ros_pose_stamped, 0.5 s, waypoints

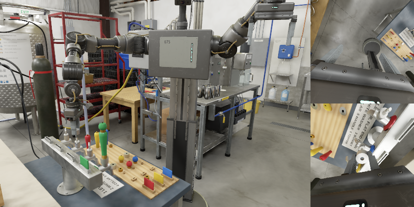R 542 -401 247, 1 0 -100, 96 29 1, 33. L 493 397 671, 0 0 -100, 0 -100 0, 110. Base. Camera 1350 267 655, -92 -30 -26, -31 95 1
right_pose: {position: {x: 0.5417, y: -0.4012, z: 0.2472}, orientation: {x: 0.597, y: 0.803, z: 0.002, w: 0.003}}
right_gripper: {position: 0.0329}
left_pose: {position: {x: 0.4932, y: 0.3967, z: 0.6710}, orientation: {x: 1.000, y: 0.000, z: 0.000, w: 0.000}}
left_gripper: {position: 0.1100}
base: {forward: 0.0000, left: 0.0000, turn_left: 0.000}

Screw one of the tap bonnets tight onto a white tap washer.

right_pose: {position: {x: 0.5410, y: -0.3993, z: 0.2392}, orientation: {x: 0.598, y: 0.802, z: 0.002, w: 0.003}}
right_gripper: {position: 0.0001}
left_pose: {position: {x: 0.4936, y: 0.3969, z: 0.6712}, orientation: {x: 1.000, y: 0.000, z: 0.000, w: 0.000}}
base: {forward: -0.0007, left: 0.0000, turn_left: -0.001}
